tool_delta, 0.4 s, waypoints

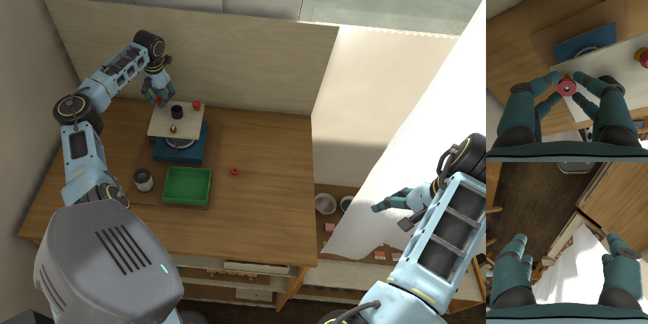R 342 577 252, 0 100 0, -51 0 86, 112, tips 19 -66 131, 19 66 131, -19 66 131, -19 -66 131. L -238 847 830, 0 100 0, 91 0 -42, 17, tips 19 16 131, 19 -17 131, -19 -16 131, -19 16 131. Base. Camera 1052, 4 82 57, 100 -5 0

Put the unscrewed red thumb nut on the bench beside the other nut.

R500500500500500500500 L500501500500500628499t500501500m500501500r500499500 B500500500
